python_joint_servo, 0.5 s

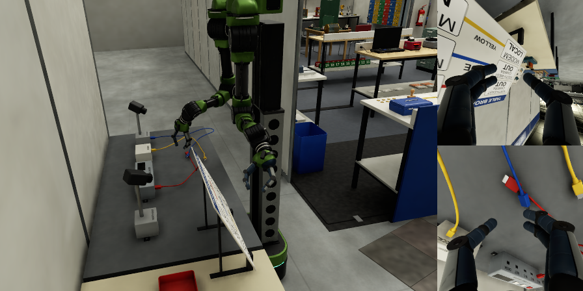R joints -40 -16 108 -41 -79 -94, 372 -72 82, 12 7 -99, -76 64 -4, 44, tips 0 -31 145, 12 30 146, -12 30 147. L joints 84 -14 115 -20 -41 -92, 170 699 230, 50 65 -57, -79 61 0, 44, tips 0 31 145, 12 -30 146, -12 -30 147. Torso joints 816. Base. Camera 511 1711 899, -18 -89 -42, -98 21 -3
right.servo_j([-0.700, -0.279, 1.880, -0.722, -1.381, -1.635])
right.gripper.move(0.044)
right.move_thumb(0.000, -0.031, 0.145)
right.move_index(0.012, 0.030, 0.146)
right.move_middle(-0.012, 0.030, 0.147)
left.servo_j([1.458, -0.237, 2.015, -0.350, -0.707, -1.610])
left.gripper.move(0.044)
left.move_thumb(0.000, 0.031, 0.145)
left.move_index(0.012, -0.030, 0.146)
left.move_middle(-0.012, -0.030, 0.147)
torso.move(0.816)
base.move(0.000, 0.000, 0.000)

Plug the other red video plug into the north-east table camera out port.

right.servo_j([-0.721, -0.326, 1.874, -0.625, -1.180, -1.938])
right.move_middle(-0.012, 0.030, 0.146)
